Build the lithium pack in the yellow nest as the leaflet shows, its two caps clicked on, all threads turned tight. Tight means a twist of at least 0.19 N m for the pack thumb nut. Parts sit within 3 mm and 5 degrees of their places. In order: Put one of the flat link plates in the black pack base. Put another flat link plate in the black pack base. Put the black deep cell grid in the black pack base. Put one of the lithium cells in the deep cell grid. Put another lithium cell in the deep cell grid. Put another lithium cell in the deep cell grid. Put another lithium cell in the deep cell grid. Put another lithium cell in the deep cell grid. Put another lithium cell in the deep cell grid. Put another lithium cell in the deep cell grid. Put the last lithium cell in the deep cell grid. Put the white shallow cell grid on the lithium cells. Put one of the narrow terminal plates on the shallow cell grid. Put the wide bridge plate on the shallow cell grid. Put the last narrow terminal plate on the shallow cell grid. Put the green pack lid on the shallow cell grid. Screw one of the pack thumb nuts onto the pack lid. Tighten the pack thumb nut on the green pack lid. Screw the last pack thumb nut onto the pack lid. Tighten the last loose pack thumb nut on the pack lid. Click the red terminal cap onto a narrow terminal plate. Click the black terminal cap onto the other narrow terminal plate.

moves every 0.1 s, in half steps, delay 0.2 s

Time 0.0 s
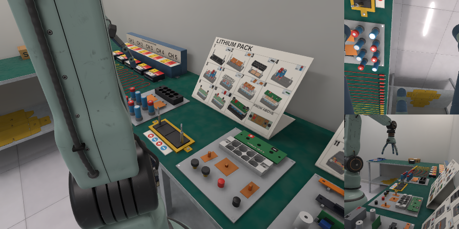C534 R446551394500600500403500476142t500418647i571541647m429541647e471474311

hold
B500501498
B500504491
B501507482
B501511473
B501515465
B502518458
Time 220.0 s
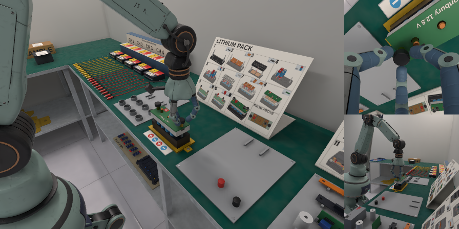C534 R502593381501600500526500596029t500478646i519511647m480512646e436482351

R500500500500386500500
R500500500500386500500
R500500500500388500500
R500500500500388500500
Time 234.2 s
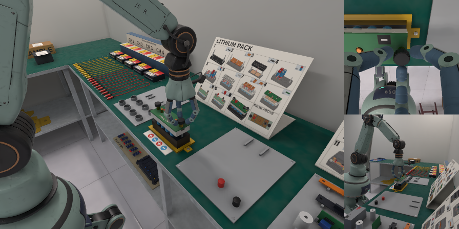C534 R502593381501600500533500406029t500478646i519511647m481511646e436482351

R502500501500388500500
R500500500500386500500
R500500500500386500500
R500500500499386502500
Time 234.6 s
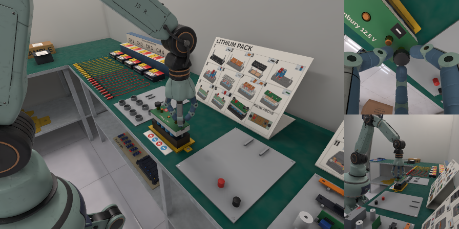C534 R502593381501600500592499462029t500478646i519511647m480511646e436482351

R500500500499386502500
R500500500500386500500
R500500500500388500500
R500500500499386502500
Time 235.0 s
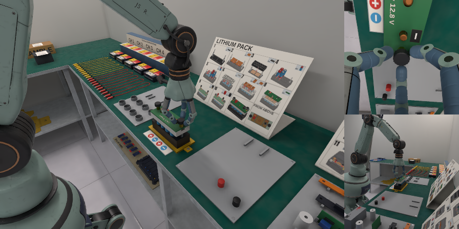C534 R502593381501600500590499544029t500478646i519511647m480511646e436482351

R500500500499386502500
R500500500500388500500
R500500500500386500500
R500500500499386502500
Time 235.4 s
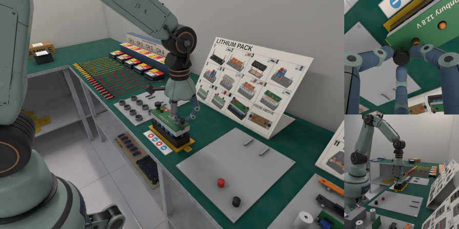C534 R502593381501600500516500599029t500478646i519511647m480511646e436482351

R500500500499388502500
R500500500500388500500
R500500500500386500500
R500500500500414500500t500504501i495498500m504498500
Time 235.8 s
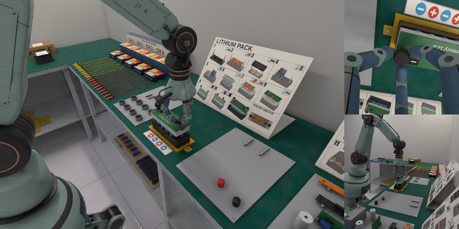C534 R502593381500600500445500584029t500478646i519511647m480511646e436482351

R500500500500456500500
Rt500504500i495497500m504498500
Rt500506500i495497500m504498500
Rt500501500i500499500m502499500
